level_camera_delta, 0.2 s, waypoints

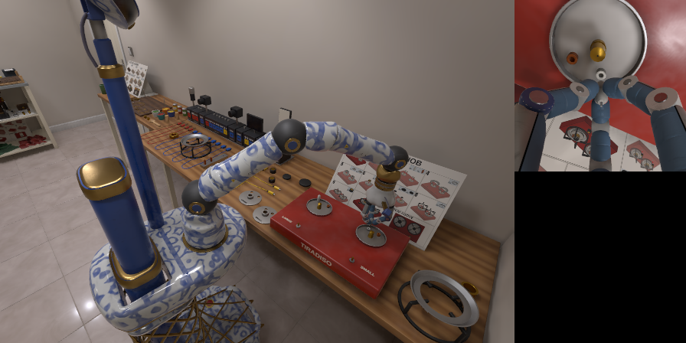R 410 619 626, 1 100 0, -74 1 68, 6, tips 0 -10 146, 10 5 146, -10 6 146. Base. Camera 731, 1 56 83, 100 -1 0

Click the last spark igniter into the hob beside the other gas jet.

R500513501500500500494t500512494i485492491m515491491 B500500500
